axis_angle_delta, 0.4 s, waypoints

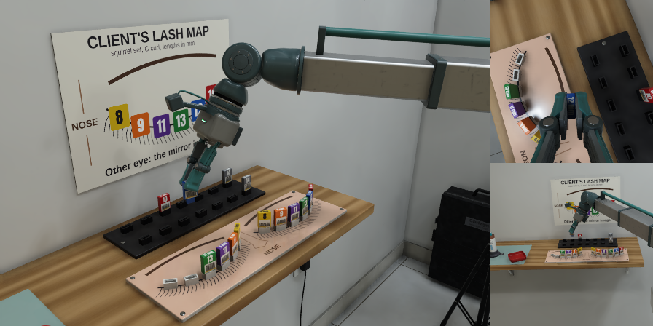R 791 577 131, 15 47 -87, 96 -29 0, 8. Camera 215 1049 461, 63 -68 -37, -73 -68 -1

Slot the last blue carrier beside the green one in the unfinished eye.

position: -7.7 7.3 -3.0; rotation: 0.06 0.01 -1.00 5.6; gripper: 0.0
